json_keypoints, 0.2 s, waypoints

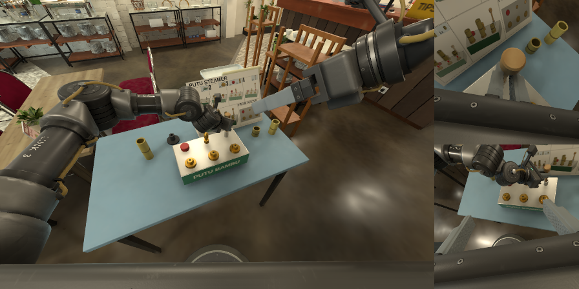R 383 -118 480, 45 58 -68, 68 -71 -16, 110. L 649 -49 184, 65 -40 -65, -52 -86 1, 10. Base. Camera 128 -1 645, 65 0 -76, -1 -100 0
{"right": {"points": [329.5, -187.0, 562.4, 338.9, -71.2, 490.8, 427.4, -164.1, 470.1]}, "left": {"points": [571.4, -0.9, 261.3, 641.5, -61.7, 183.6, 657.2, -35.5, 183.4]}, "base": [0.0, 0.0, 0.000]}

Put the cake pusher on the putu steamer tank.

{"right": {"points": [329.4, -186.8, 562.5, 338.8, -71.0, 490.8, 427.3, -163.9, 470.2]}, "left": {"points": [571.4, -1.5, 256.5, 644.1, -57.2, 178.3, 654.4, -40.1, 178.2]}}
